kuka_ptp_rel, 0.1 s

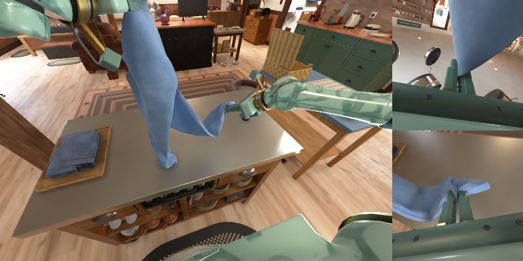R joints 79 77 -85 119 78 -41 32, 505 -287 1154, 67 39 -64, 50 -87 -1, 7. L joints 117 33 -87 116 48 -53 -81, 502 -29 1485, 76 -64 -4, 64 76 -9, 4. Torso joints 452. Base. Head -17 46. Camera 110 -24 1497, 67 -21 -72, -29 -96 0

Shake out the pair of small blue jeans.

R: PTP_REL {A1 -0.39, A2 -0.17, A3 -0.13, A4 -0.33, A5 -0.37, A6 0.45, A7 -0.19}
R: GRIP(39.0)
L: GRIP(0.3)
